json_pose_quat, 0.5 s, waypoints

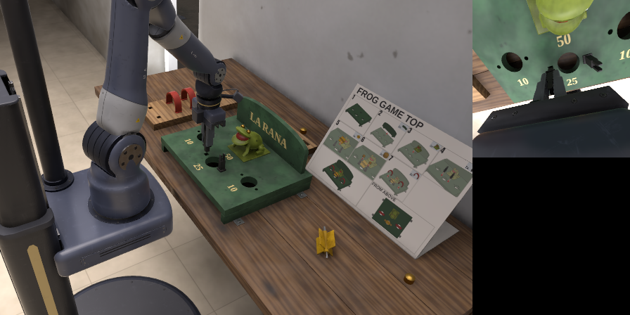R 358 82 103, 0 0 -100, 0 -100 0, 11. Base. Camera -184 -812 832, 47 65 -60, 83 -55 7
{"arm": {"position": [0.358, 0.082, 0.103], "rotation": [0.000, 1.000, 0.001, 0.001], "gripper": 0.011}, "base": [0.000, 0.000, 0.000]}

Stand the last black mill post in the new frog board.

{"arm": {"position": [0.358, 0.084, 0.085], "rotation": [0.001, 1.000, 0.001, -0.009], "gripper": 0.000}}
